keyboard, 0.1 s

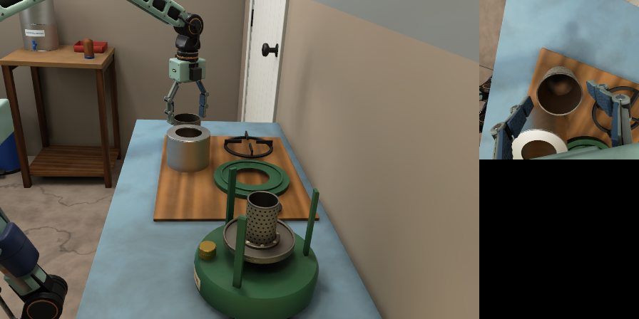R -136 463 1235, 0 100 0, 75 0 67, 109. Base. Camera 568, 3 44 90, 100 -7 0

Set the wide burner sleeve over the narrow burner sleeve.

> f5
